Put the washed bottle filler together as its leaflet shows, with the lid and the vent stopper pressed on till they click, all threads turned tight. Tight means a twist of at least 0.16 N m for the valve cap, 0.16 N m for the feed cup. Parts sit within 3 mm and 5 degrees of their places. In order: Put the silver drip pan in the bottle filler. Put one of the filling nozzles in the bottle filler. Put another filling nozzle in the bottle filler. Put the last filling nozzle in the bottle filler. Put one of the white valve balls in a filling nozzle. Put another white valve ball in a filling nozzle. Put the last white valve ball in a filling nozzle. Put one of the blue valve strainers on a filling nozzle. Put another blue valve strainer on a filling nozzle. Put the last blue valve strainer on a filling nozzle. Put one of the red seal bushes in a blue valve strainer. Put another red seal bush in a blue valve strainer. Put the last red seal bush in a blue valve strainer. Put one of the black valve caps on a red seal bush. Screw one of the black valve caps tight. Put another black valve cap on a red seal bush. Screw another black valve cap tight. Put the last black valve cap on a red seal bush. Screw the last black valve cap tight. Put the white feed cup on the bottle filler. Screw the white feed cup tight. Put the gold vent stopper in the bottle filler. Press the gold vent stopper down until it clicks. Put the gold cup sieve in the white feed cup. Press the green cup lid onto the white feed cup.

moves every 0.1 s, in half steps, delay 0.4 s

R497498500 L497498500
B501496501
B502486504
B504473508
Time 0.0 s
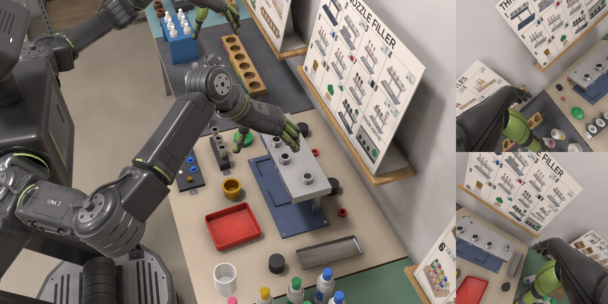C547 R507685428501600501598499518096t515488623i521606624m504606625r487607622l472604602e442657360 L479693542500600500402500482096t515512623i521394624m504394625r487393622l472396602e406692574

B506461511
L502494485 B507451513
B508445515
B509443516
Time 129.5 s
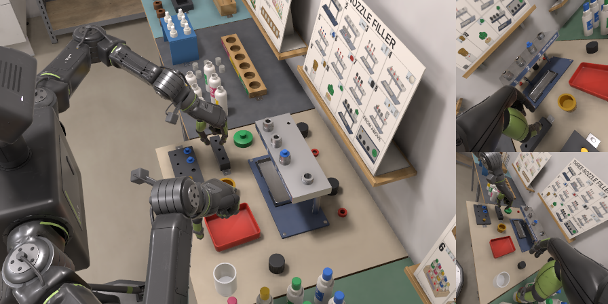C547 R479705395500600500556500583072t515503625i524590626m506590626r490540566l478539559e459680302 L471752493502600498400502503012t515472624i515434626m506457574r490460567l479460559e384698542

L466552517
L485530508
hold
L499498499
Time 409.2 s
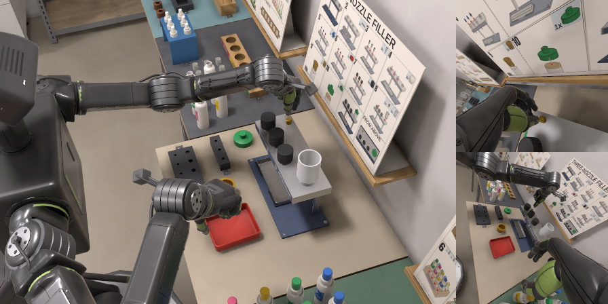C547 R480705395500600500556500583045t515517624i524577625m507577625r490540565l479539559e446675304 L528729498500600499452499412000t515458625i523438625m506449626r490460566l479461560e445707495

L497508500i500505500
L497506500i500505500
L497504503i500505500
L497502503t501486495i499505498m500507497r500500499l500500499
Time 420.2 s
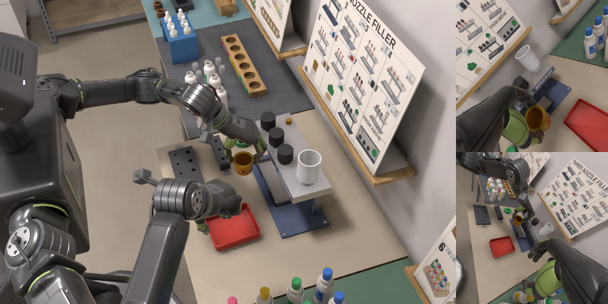C547 R480705395500600500556500583045t515517624i524577625m507577625r490540565l479539559e446675304 L499731461499600500400499499049t515487624i524424626m506424625r490459558l479459552e432717516

L581418473e539410438
L589442471499498499500
L595466469
L581494473500498497500e519450422
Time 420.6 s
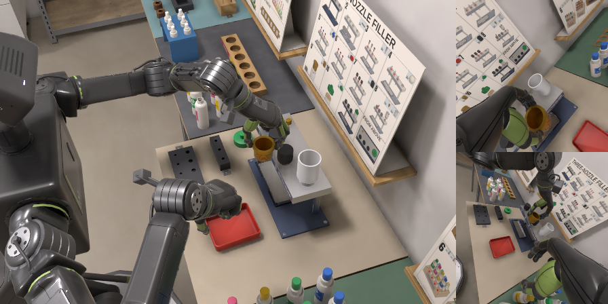C547 R480705395500600500556500583045t515517624i524577625m507577625r490540565l479539559e446675304 L515708454498600500400498499049t515487624i524424626m506424625r490458556l478459551e443699505

L559514479502498496500e510460443
L532514493e505480469
L508506500
hold
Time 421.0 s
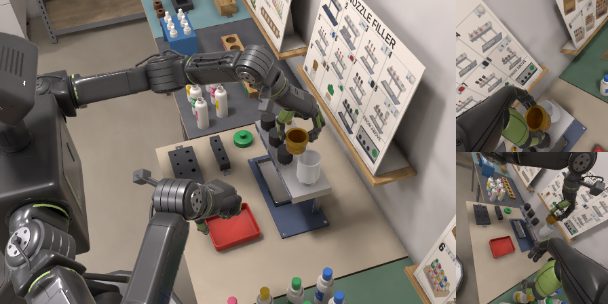C547 R480705394500600500556500583045t515517624i524577625m507577625r490540565l479539559e446675304 L532702447498600499400498499049t515487624i524424626m506424625r490458556l478459551e449684487

hold
hold
hold
L499498501
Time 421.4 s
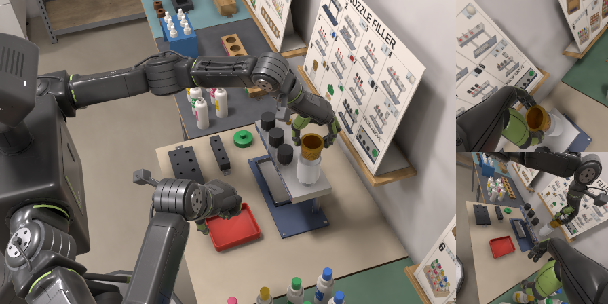C547 R480705395500600500556500583045t515517624i524577625m507577625r490540565l479539559e446675304 L536704446499600500400499498049t515487624i524424626m506424625r490458556l478459551e450682484

L499498501
hold
hold
L494504503506500492500e498504515
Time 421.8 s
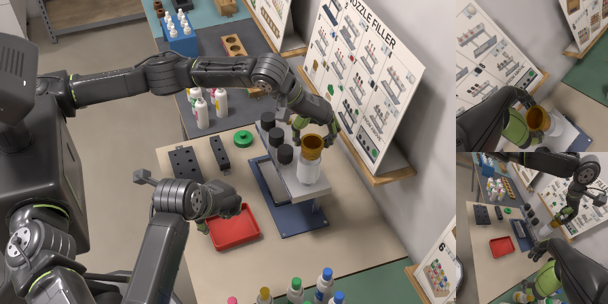C547 R480705395500600500556500583045t515517624i524577625m507577625r490540565l479539559e446675304 L536705446499600500400499498049t515487624i524424626m506424625r490458556l478459551e450682484

L489512502511500485500e497508532
L489516502511500485500e495510531
L492514500508500491500
L492510494
L492506494500500500500
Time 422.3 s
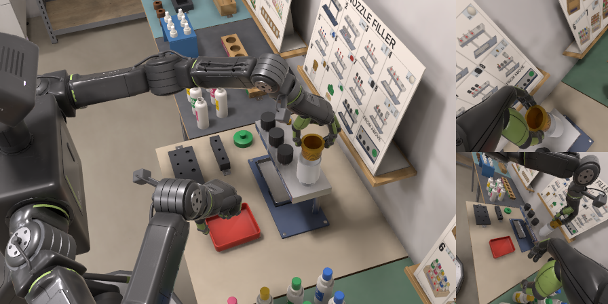C547 R480705395500600500556500583045t515517624i524577625m507577625r490540565l479539559e446675304 L536705446503600503400503498049t515487624i524424626m506424625r490458556l478459551e449683488

L497504500493500507500
L502504509487500512500
L504508510487500509500
L502514509490500507500
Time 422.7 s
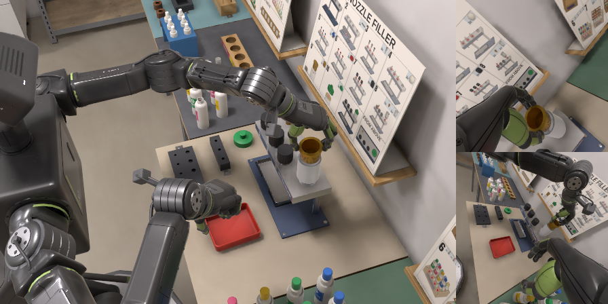C547 R480705395500600500556500583045t515517624i524577625m507577625r490540565l479539559e446675304 L535708446509599508400509498049t515487624i524424626m506424625r490458556l478459551e449684490

L500520506
L497524503499500501500
L496522501
L496516501
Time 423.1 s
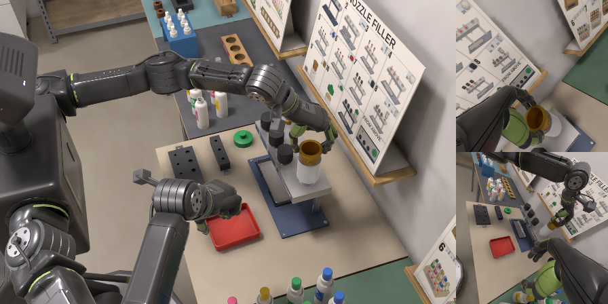C547 R480705395500600500556500583045t515517624i524577625m507577625r490540565l479539559e446675304 L536711446503600500400503498049t515487624i524424626m506424625r490458556l478459551e449686489

L497510503
L497506503
hold
hold
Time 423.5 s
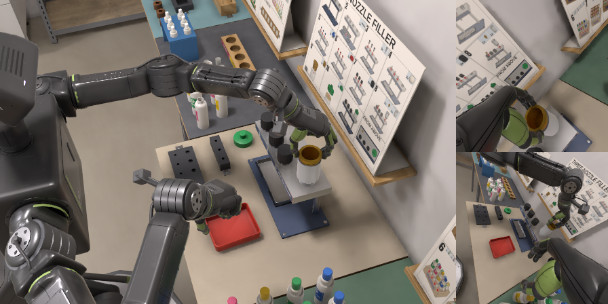C547 R480705395500600500556500583045t515517624i524577625m507577625r490540565l479539559e446675304 L536716447501600499400501498049t515487624i524424626m506424625r490458556l478459551e449689490

Lt500491499i499506499m500505499
Lt500501500i500501500m500501500
Lt500502500i500498500m500498500
Lt500503500i500495500m500496500
Lt500505500i500491500m500491500r500501502l500501501
